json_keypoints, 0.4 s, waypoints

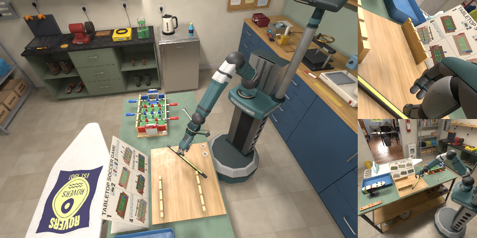R 675 74 99, 6 -4 -100, 99 16 5, 20, tips 15 29 124, 21 64 125, 4 64 125. Base. Camera 1021 562 1053, -37 -57 -74, -81 59 -4
{"arm": {"points": [668.6, 79.1, 218.8, 655.5, 70.8, 98.1, 695.3, 77.3, 100.1], "thumb": [15.4, 28.7, 124.1], "index": [21.1, 64.2, 125.0], "middle": [4.1, 63.9, 124.6]}, "base": [0.0, 0.0, 0.000]}

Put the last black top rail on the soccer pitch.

{"arm": {"points": [669.3, 87.5, 147.1, 657.0, 80.4, 26.2, 696.7, 87.0, 28.5], "thumb": [15.4, 28.9, 124.0], "index": [21.0, 64.2, 125.0], "middle": [4.0, 63.8, 124.6]}}
